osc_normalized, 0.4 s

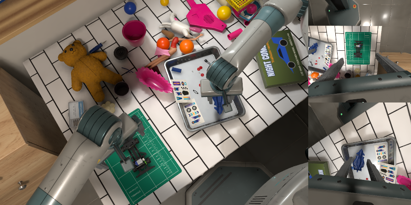R 420 -179 79, -5 -12 -99, 69 72 -12, 57. L 484 196 276, 0 0 -100, 0 100 0, 128. Camera 277 180 1099, 28 -17 -94, -68 -73 -7

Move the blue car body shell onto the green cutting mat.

[-0.001, -0.002, -0.014, -0.004, -0.004, -0.017, 0.11, 0.000, 0.000, 0.000, 0.000, 0.000, 0.000, -1.00]
